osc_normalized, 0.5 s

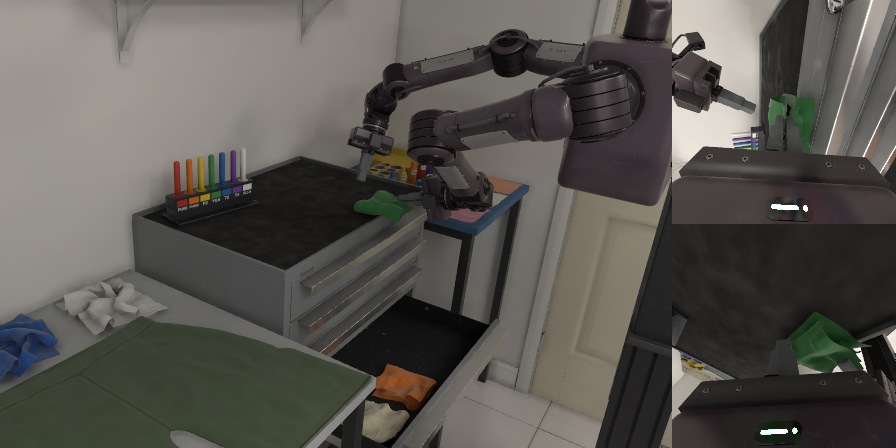R 661 -93 1033, -5 45 -89, -71 -65 -29, 0. L 542 -111 992, 95 -1 -31, -31 0 -95, 3. Base. Camera -98 1261 1545, 48 -79 -39, -84 -54 7

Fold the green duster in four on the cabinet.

[-0.109, 0.059, 0.017, -0.178, 0.182, -0.449, 1.00, 0.000, 0.000, 0.000, 0.000, 0.000, 0.000, 0.99, 0.000, 0.000, 0.000]
